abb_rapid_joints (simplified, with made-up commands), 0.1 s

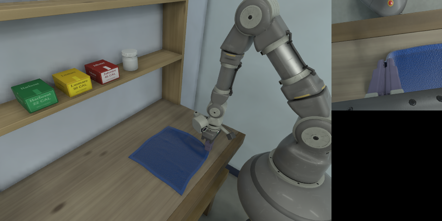R joints -44 39 1 138 -14 3 11, 248 222 62, 0 0 -100, -75 66 0, 4. Torso joints 241. Camera -353 480 703, 81 -8 -58, -8 -100 2
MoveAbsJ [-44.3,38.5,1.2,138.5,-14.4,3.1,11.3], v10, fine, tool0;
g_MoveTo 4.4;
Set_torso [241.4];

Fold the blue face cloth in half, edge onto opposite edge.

MoveAbsJ [-54.6,32.8,2.5,139.2,-9.4,8.1,17.5], v500, fine, tool0;
g_MoveTo 0.0;
